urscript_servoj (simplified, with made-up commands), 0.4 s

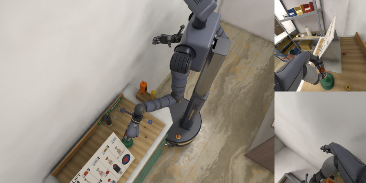R joints -42 12 -3 132 123 -48 -16, 265 -58 379, -5 96 28, 99 1 15, 96, tips 15 -12 123, 21 106 124, 4 106 125, -13 107 122, -28 104 102. L joints -7 -1 57 119 -13 -77 60, 255 602 185, 36 13 -93, 33 -94 0, 14, tips 14 -31 124, 24 -59 125, 5 -59 126, -10 -43 56, -22 -42 51. Torso joints 926. Camera -21 972 1500, 22 -46 -86, -92 -40 -2
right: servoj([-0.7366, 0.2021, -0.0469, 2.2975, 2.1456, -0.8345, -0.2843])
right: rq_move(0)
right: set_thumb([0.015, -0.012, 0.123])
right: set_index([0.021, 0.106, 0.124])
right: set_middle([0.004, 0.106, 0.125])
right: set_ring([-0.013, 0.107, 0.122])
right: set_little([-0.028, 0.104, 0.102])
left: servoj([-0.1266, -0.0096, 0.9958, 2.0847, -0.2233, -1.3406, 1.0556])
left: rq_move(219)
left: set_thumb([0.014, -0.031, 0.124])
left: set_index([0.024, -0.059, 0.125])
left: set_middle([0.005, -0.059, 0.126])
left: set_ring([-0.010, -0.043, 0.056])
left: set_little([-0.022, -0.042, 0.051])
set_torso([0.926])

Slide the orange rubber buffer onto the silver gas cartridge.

right: servoj([-0.7355, 0.2023, -0.0491, 2.2985, 2.1428, -0.8319, -0.2829])
left: servoj([-0.1318, -0.0240, 0.9951, 2.0405, -0.2296, -1.2860, 1.0675])
left: rq_move(254)
left: set_thumb([0.016, -0.055, 0.115])
left: set_index([0.022, -0.047, 0.120])
left: set_middle([0.005, -0.048, 0.120])
left: set_ring([-0.011, -0.043, 0.055])
left: set_little([-0.021, -0.042, 0.051])
